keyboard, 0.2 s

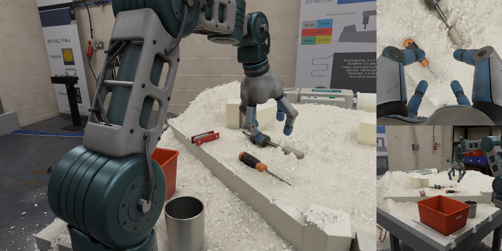R 206 239 690, 28 94 19, 64 -4 -77, 80, tips 0 -50 158, 49 0 158, 0 49 158, -49 0 158. Camera 1274, -2 31 95, 100 5 0

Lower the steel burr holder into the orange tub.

> d2 f7 w28 k1 q8 l2
